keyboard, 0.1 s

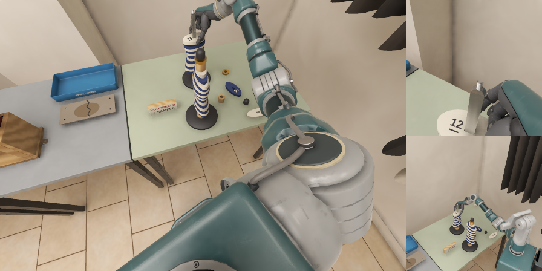R -35 422 667, -43 88 -21, -45 -1 89, 32, tips 15 15 124, 15 79 126, 7 45 62, -11 42 56, -22 42 51. Base. Head -34 63. Camera 652, 0 89 45, 100 0 0

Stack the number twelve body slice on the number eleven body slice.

> f1 x14 thumb -1 -9 1 index -1 9 1
